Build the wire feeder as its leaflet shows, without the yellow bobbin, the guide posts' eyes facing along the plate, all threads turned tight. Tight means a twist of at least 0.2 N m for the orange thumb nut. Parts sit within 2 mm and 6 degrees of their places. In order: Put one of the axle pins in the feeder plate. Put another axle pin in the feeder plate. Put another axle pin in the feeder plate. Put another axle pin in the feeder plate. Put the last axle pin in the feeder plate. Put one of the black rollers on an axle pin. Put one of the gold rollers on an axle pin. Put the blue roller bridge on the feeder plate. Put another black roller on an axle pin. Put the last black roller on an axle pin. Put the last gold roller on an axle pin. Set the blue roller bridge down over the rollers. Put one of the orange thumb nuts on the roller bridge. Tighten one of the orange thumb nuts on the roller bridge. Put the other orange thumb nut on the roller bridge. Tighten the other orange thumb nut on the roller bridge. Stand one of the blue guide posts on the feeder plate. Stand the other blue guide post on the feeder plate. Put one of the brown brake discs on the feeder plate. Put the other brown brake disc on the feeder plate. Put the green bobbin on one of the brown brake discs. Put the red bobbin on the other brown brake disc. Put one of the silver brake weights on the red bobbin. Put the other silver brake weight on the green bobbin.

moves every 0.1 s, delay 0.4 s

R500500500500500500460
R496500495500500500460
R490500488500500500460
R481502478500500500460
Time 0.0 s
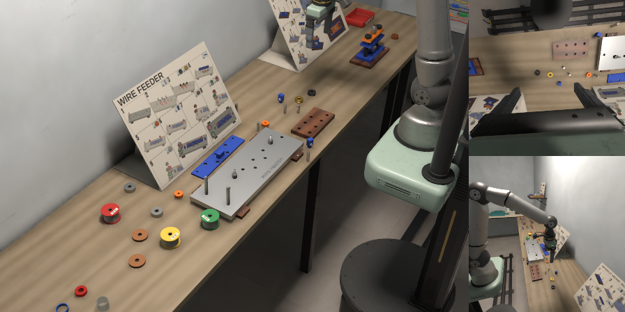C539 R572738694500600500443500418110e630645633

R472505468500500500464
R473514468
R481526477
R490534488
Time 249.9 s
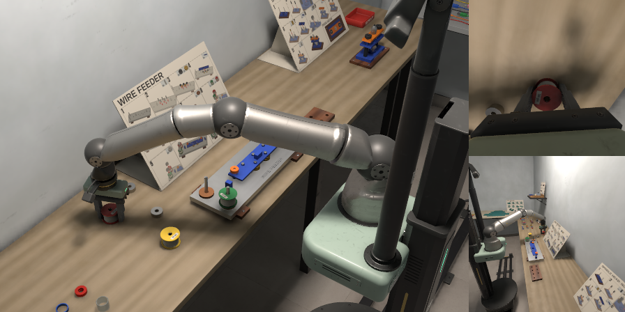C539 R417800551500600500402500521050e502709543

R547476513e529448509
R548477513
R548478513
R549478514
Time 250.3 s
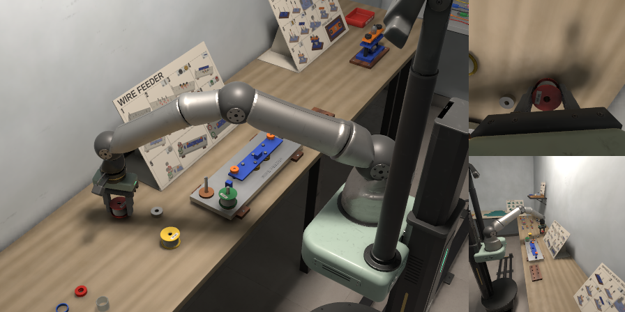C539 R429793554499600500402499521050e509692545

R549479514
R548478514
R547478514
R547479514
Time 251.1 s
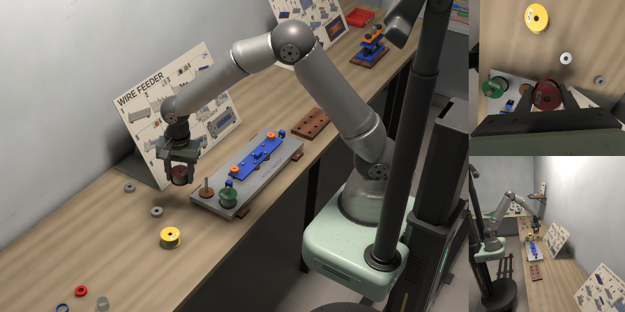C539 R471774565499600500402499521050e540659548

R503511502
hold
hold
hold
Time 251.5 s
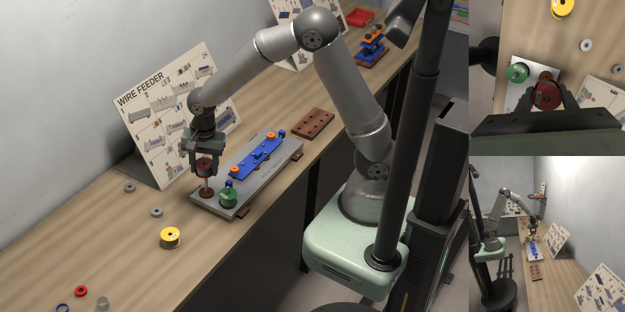C539 R483775568500600500402500521050e547654549

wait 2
R500501500
R500503499
R500504499
R499504500
R500505500
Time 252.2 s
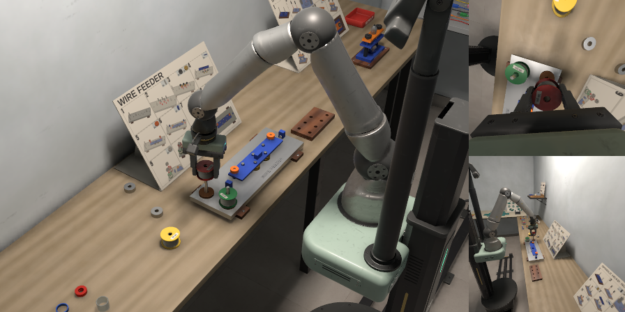C539 R484776568500600500402500521050e547655549

R500505500
R500503500
R500501500
hold
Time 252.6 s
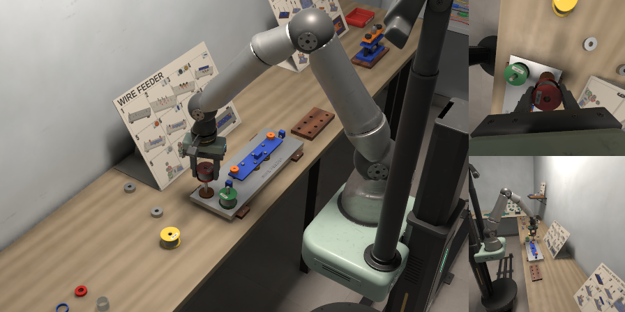C539 R483778568500600500402500521050e545656549

hold
hold
R500505500
R500511500
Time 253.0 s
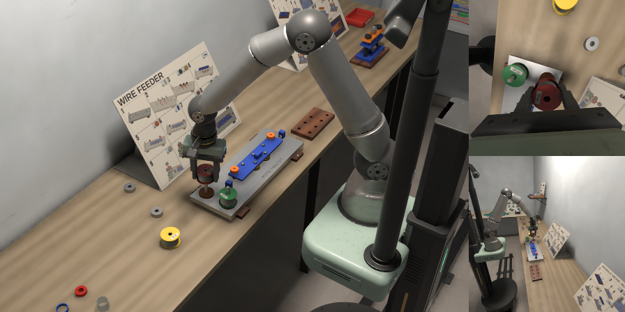C539 R484779568500600500402500521050e545656550

R500517500
R500521500
R500520500
R500517500
R500510500
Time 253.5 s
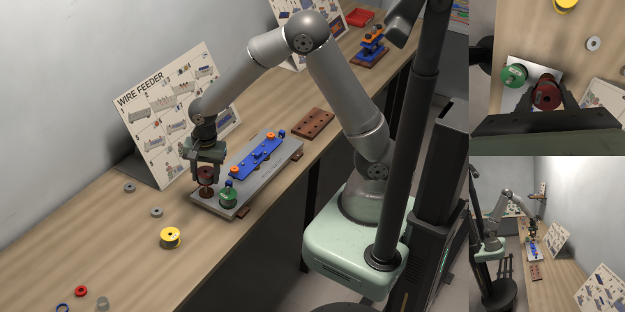C539 R483782568500600500402500521050e542658550

R500505500
hold
hold
hold
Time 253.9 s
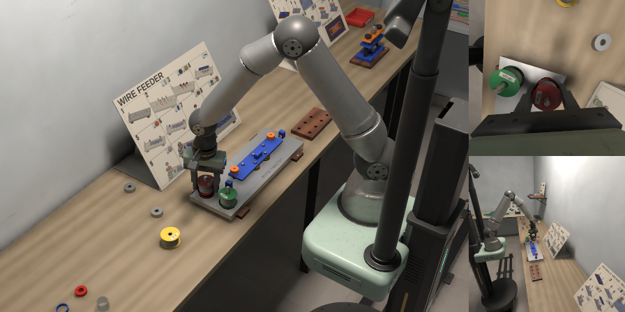C539 R483791568500600500402500521050e537661551

R500500500500500500512
hold
hold
hold
R500496500
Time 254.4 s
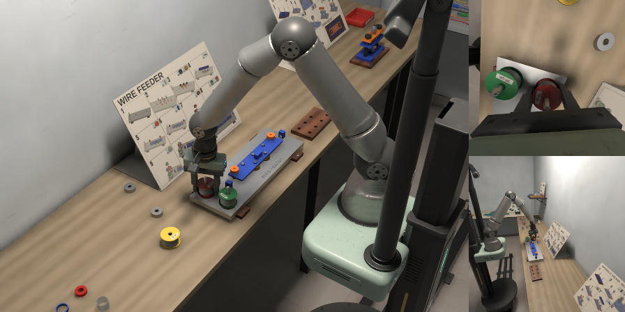C539 R483791568500600500402500521050e537661551

R500488500
R499476499
R497463498
R488461495500500500488
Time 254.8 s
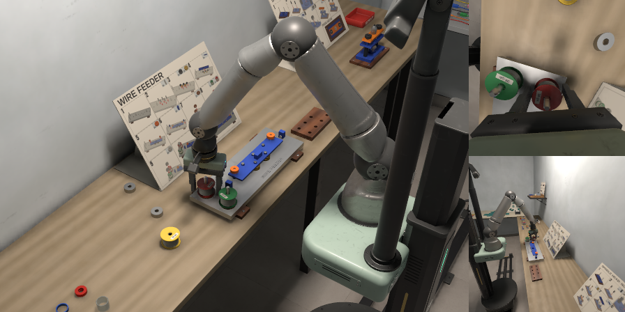C539 R483791568500600500402500521062e537661551

R473468490
R461481486
R456493483
R455501482
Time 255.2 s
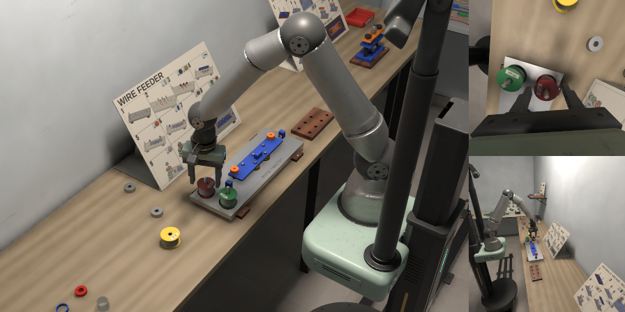C539 R482779568499600500402499521062e545656549

R454504482
R461510485
R472520489
R483528493
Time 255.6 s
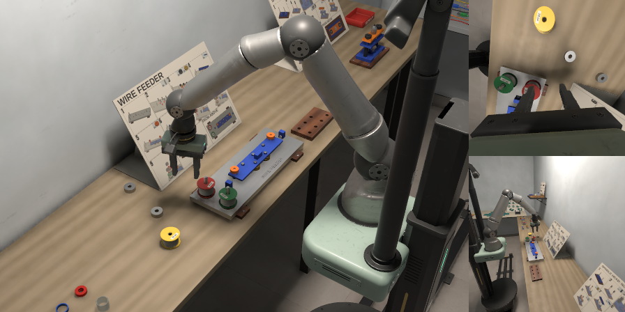C539 R465772561500600500402500521050e536662546

R492532496
R497530499
R500524500
R501515500
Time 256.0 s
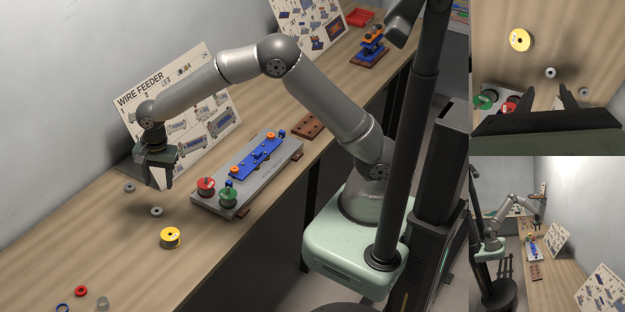C539 R450778556500600500402500521050e524671544

R500506500500500500500
hold
hold
hold
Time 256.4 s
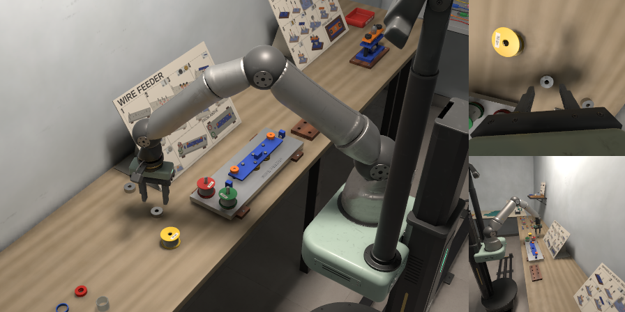C539 R449790555500600500402500521050e520676544

R500507500
R500515500
R500520500
R500519500
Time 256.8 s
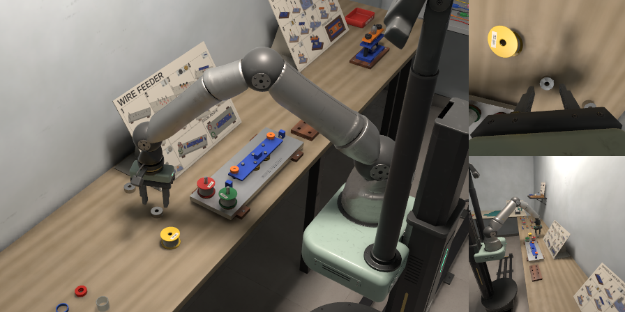C539 R449791555500600500402500521050e520676544

R500514500
R500507500
R500502500
hold
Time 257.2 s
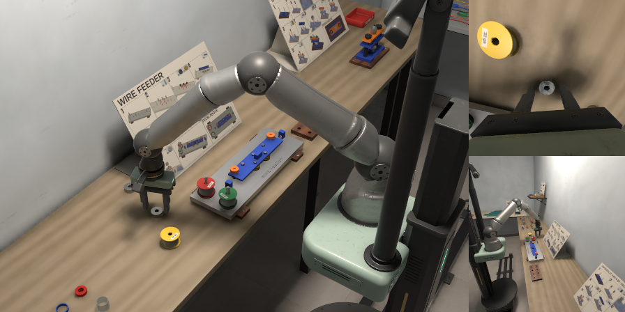C539 R449798555500600500402500521050e517680545

R500500500500500500460
R500500500500500500460
R500500500500500500460
R500500500500500500490
R500500500500500500490
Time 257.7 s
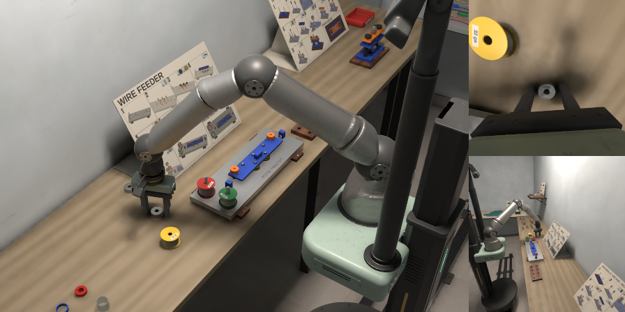C539 R449800555500600500402500521050e516681545

R500500500500500500490
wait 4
R500491500
R501480501
R507467503
R514459505
